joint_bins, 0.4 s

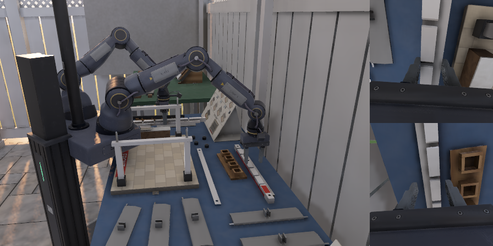R joints 37 54 -32 63 18 51 70, 391 -644 834, 0 0 -100, -74 68 0, 52. L joints -26 64 8 89 -36 44 17, 446 -63 862, 0 0 -100, -68 -73 0, 38. Torso joints 576. Base. Camera -626 -1163 1428, 70 62 -35, 66 -75 -2

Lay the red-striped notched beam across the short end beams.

133 141 131 122 131 121 127 119 128 128 128 128 128 128 128 0 128 128 128 128
